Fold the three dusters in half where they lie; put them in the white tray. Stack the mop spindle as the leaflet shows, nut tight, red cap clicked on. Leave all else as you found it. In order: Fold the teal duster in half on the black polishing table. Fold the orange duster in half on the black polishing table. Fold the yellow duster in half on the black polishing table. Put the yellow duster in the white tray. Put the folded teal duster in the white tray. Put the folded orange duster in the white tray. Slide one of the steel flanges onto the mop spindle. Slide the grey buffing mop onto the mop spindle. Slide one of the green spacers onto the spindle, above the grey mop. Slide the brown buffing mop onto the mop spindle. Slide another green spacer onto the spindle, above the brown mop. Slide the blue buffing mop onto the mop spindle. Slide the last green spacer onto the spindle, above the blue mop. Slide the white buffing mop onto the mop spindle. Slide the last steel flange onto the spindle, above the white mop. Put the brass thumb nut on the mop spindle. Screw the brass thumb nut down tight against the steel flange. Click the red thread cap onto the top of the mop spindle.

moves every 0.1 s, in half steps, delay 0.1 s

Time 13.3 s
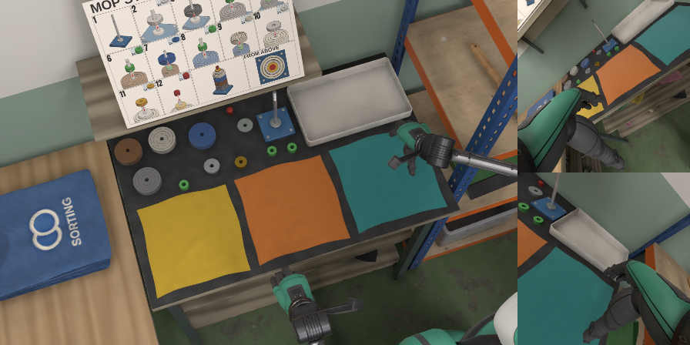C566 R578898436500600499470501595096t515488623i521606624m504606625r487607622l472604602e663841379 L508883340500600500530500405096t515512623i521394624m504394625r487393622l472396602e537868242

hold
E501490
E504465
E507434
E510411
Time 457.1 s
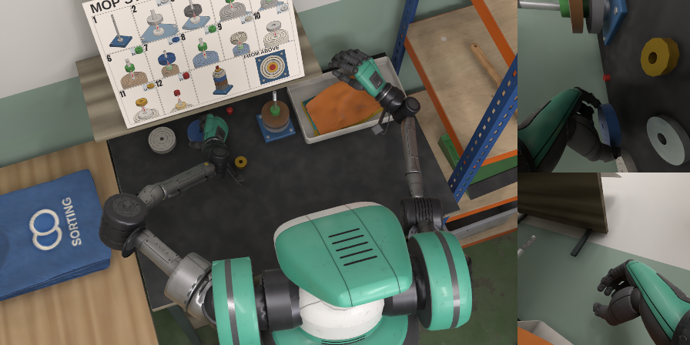C566 R538896499422534553477406525020t515529624i521564625m504565625r488564622l472567609e582890389 L444916465435564541447501415047t515496625i515414626m506455563r490458556l478458551e414838371

L523462483500506500500
L530462481500508500500
L537464479500510500500
L541462480500512500500
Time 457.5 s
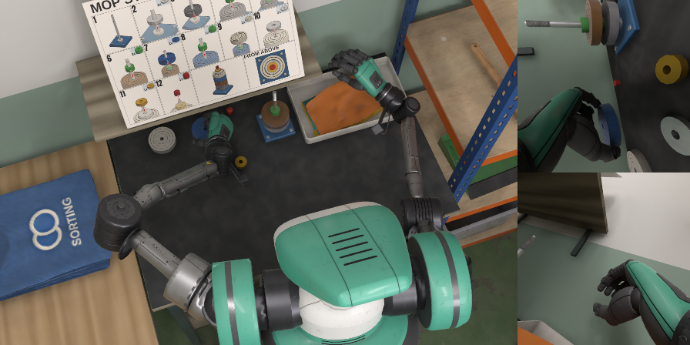C566 R538896499422534553476406525020t515529624i521564625m504565625r488564622l472567609e582890388 L450908461437564545442500418047t515496625i515414626m506455563r490458556l478458551e412835368

L545464479498512499500
L548462482500512500500e502478501
L548462484500512500500
L545460487500512500500
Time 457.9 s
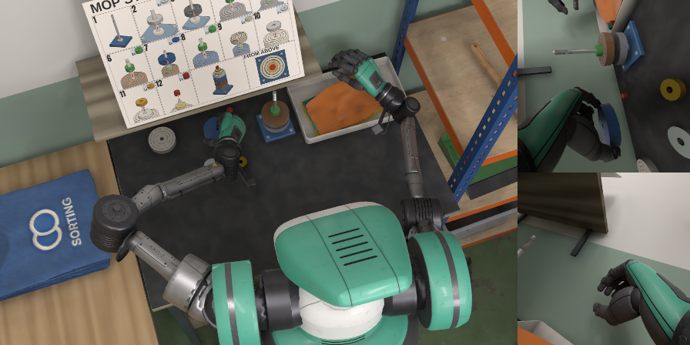C566 R538896499422534553477406525020t515529624i521564625m504565625r488564622l472567609e582890388 L459900457442564550435500424047t515496625i515414626m506455563r490458556l478458551e412831368

L543456493500510500500
L545454495500510500500
L547452496500510500500
L548452498500510500500
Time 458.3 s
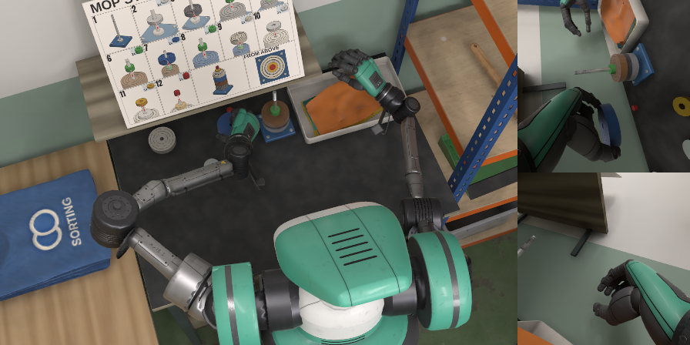C566 R538896499422534553476406525020t515529624i521564625m504565625r488564622l472567609e582890388 L469891456446564554429500429047t515496625i515414626m506455563r490458556l478458551e413827369

L548456500498508499500e517468515
L547460502500508500500
L548466505500508500500
L545474510500508500500
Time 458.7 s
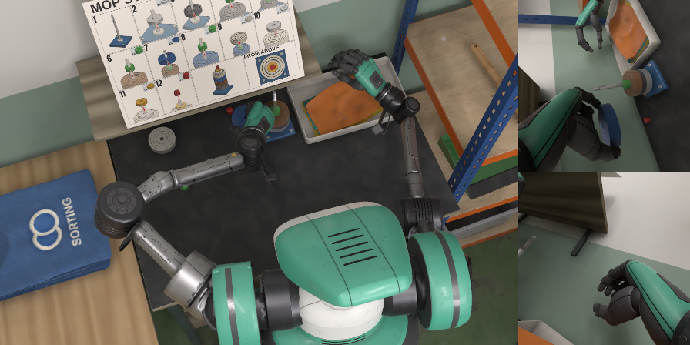C566 R538896499422534553477406525020t515529624i521564625m504565625r488564622l472567609e582890388 L480882456449564558425500434047t515496625i515414626m506455563r490458556l478458551e418822372

L542480520500506500500
L538484529501506498500
L535488538501506498500
L532490544e538490529
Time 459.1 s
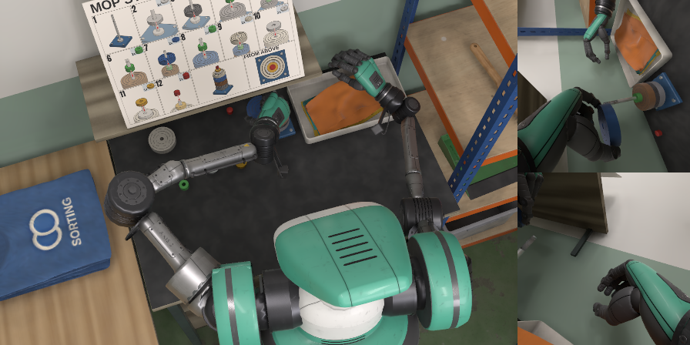C566 R538896499422534553477406525020t515529624i521564625m504565625r488564622l472567609e582890388 L488878461452564560422500437047t515496625i515414626m506455563r490458556l478458551e424820378

L527496545500502500500
L522500543t500481500i502518499r500499500
L516504540
L512504532
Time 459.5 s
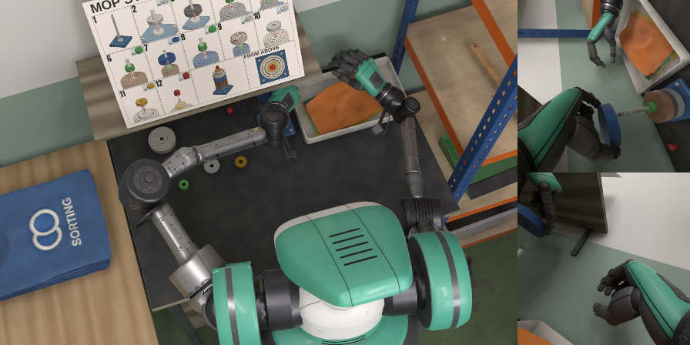C566 R538896499423534553477406525020t515529624i521564625m504565625r488564622l472567609e582890388 L494877471453564560421500438047t515496625i515413626m506455563r490458556l478458551e431820383

L507502519
hold
hold
hold
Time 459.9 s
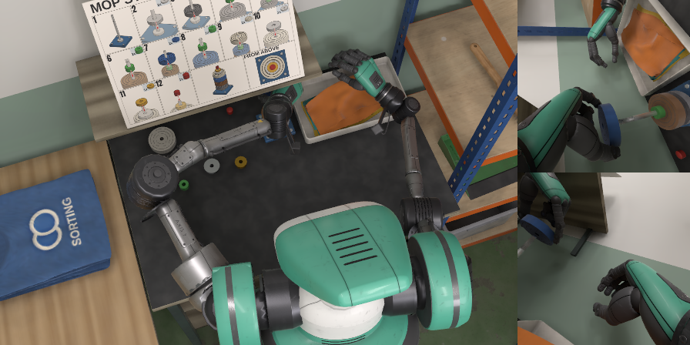C566 R538896499422534553477406525020t515529624i521564625m504565625r488564622l472567609e582890388 L495878475453564560421500438047t514496625i515413626m506455563r490457556l478458551e433820385

L500502500
L500508500
L500512500
L501512498
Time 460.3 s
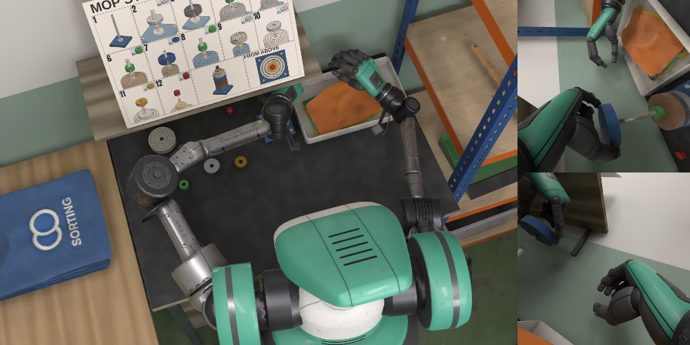C566 R538896499422534553477406525020t515529624i521564625m504565625r488564622l472567609e582890388 L495879475453564561421500439047t514496625i515413626m506455563r490457556l478458551e433821385

L501510498
L501510498
L500512500
L500512500t502481500
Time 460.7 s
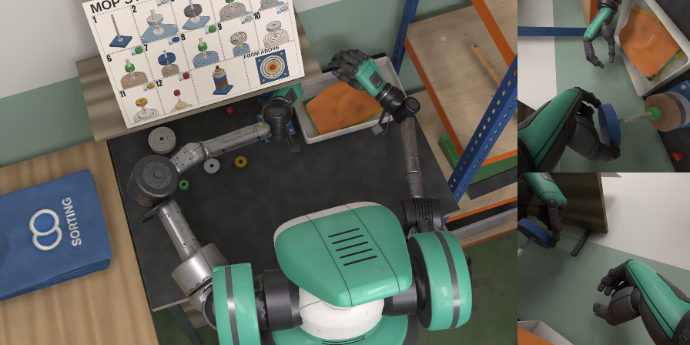C566 R538896499422534553476406525020t515529624i521564625m504565625r488564622l472567609e582890388 L495882475453564561421500439047t514496625i515413626m506455563r490457556l478458551e433823385

L500510500
L501510498
hold
hold
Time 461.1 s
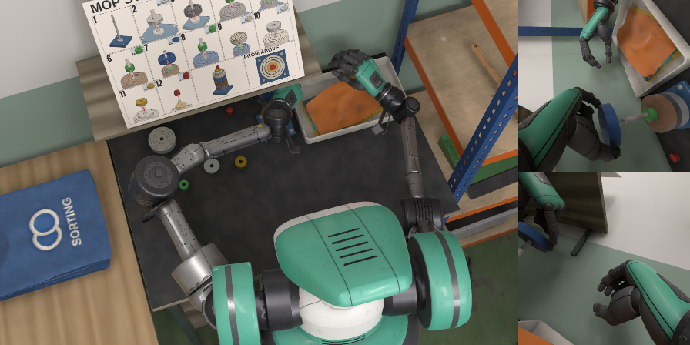C566 R538896499422534553476406525020t515529624i521564625m504565625r488564622l472567609e582890388 L495884475453564561421500439047t515496625i515413626m506455563r490457556l478458551e433824386

L500500500
hold
hold
L501502498503500503500
L501508498509500506500
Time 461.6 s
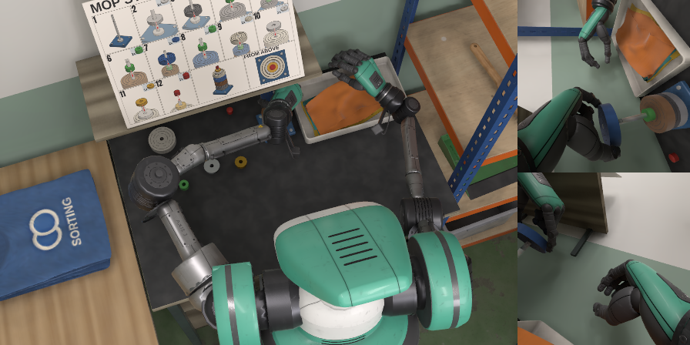C566 R538896499422534553477406525020t515529624i521564625m504565625r488564622l472567609e582890388 L495884475452563561421500439047t515496625i515413626m506455563r490457556l478458551e433824386

L501516498510500509500
L501520498512500509500e512512509
L501526498509500506500
L502530499505500503500
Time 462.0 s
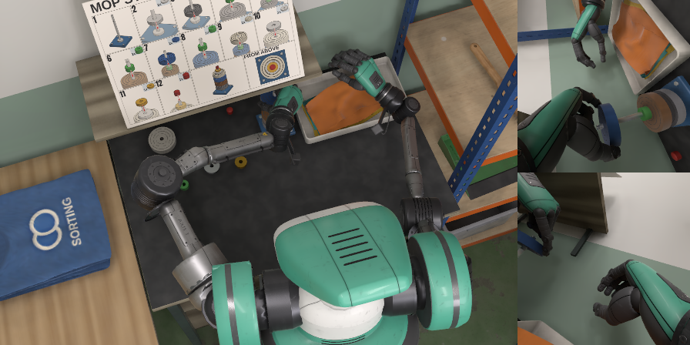C566 R538896499422534553476406525020t515529624i521564625m504565625r488564622l472567609e582890388 L495888475449556566421500439047t515496625i515413626m506455563r490457556l478458551e434827387

L501538498
L501542498
L501542498t502481499
L501540498
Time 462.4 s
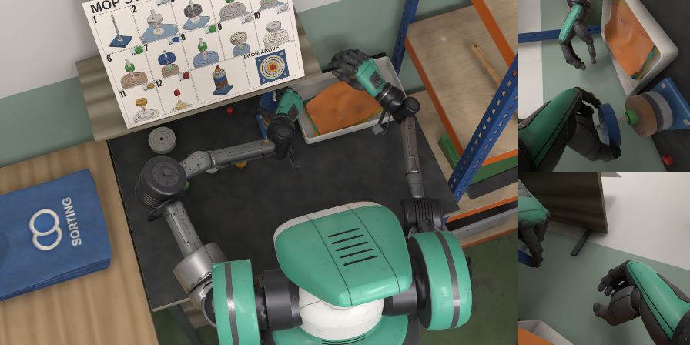C566 R538896499422534553476406525020t515529624i521564625m504565625r488564622l472567609e582890388 L495897475449555566421500439047t515496625i515413626m506455563r490457556l478458551e435833388

L501528498e511514507
hold
hold
Lt502482500i500517499
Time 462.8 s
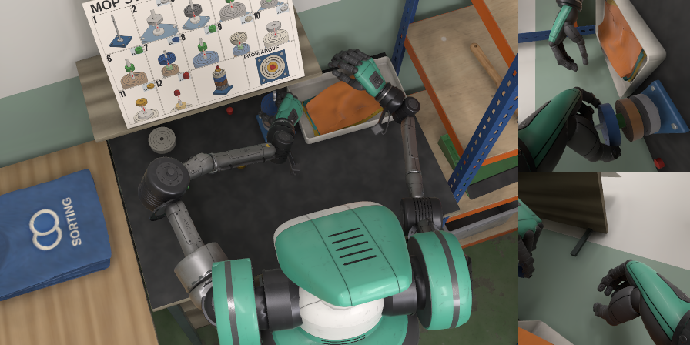C566 R538896499422534553476406525020t515529624i521564625m504565625r488564622l472567609e582890388 L495901475449555566421500439047t515496624i515413626m506455563r490457556l478458551e436834389

L502502499
L502506499
L501508498
L501508498
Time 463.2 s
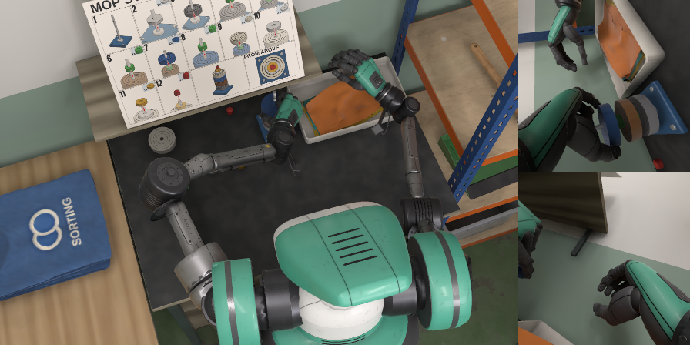C566 R538896499422534553476406525020t515529624i521564625m504565625r488564622l472567609e582890388 L495902475449555566421500439047t516496624i514413625m506455563r490457556l478458551e436835389

L501510498
L501510498
L500498500
hold
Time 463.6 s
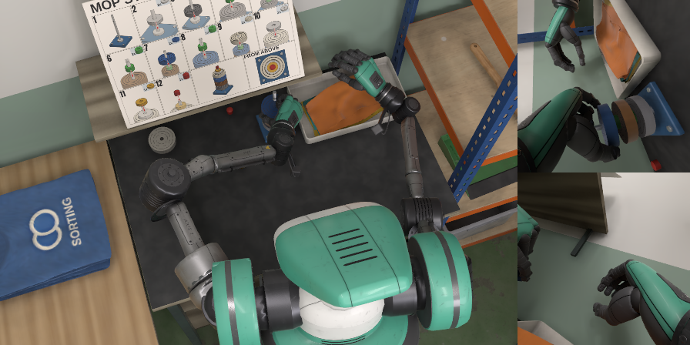C566 R538896499422534553477406525020t515529624i521564625m504565625r488564622l472567609e582890388 L495903475449555566421500439047t515496624i513413625m506455563r490457556l478458551e436836389

hold
hold
Lt500482500i502517499
hold
Lt500485500i502515499
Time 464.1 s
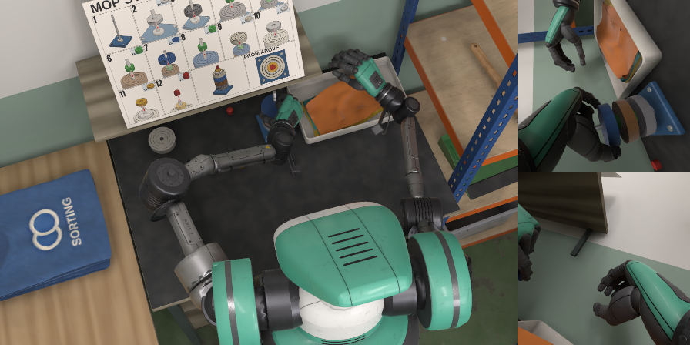C566 R538896499422534553477406525020t515529624i521564625m504565625r488564622l472567609e582890388 L495903475449555566421500439047t515496624i514413625m506455563r490457556l478458551e436836389

Lt501494500i501506500
L501500498t501500500i499500500
Lt500501500i499499500
Lt500501500i499498500
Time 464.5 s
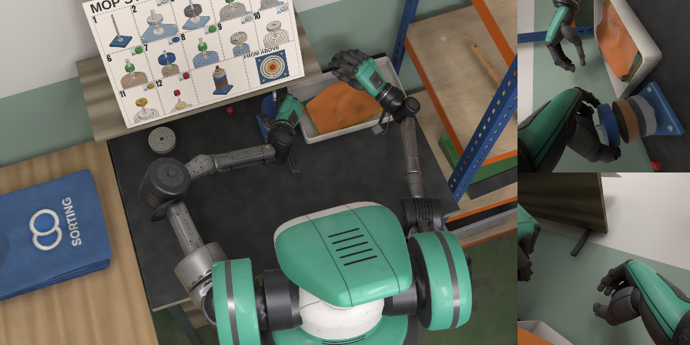C566 R538896499422534553477406525020t515529624i521564625m504565625r488564622l472567609e582890388 L495903475449555566421500439049t515498624i513412625m506455563r490457556l478458551e436836389

Lt500502500i500498500
Lt501504500i501495500m500500501
Lt500506500i501493500m500501505r500501504l500500503
Lt500504500i501494500m500500506l500501504
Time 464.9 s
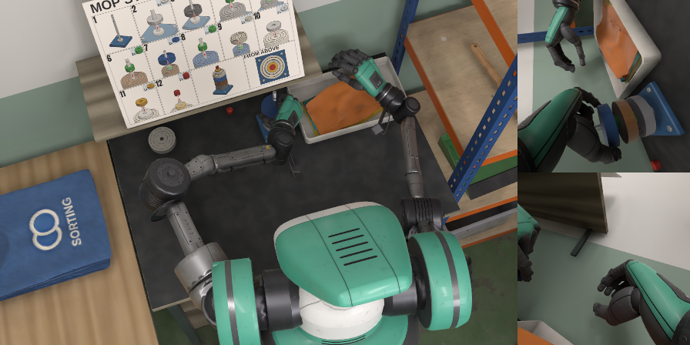C566 R538896499422534553477406525020t515529624i521564625m504565625r488564622l472567609e582890388 L495903475449555566421500439055t515501624i514407625m506455564r490457556l478458551e436836389

Lt500501500i501497500m500500506r500502507l501502506
Lm500500506
Lr500501505l500500502
Lm500500503r500500502l500500502
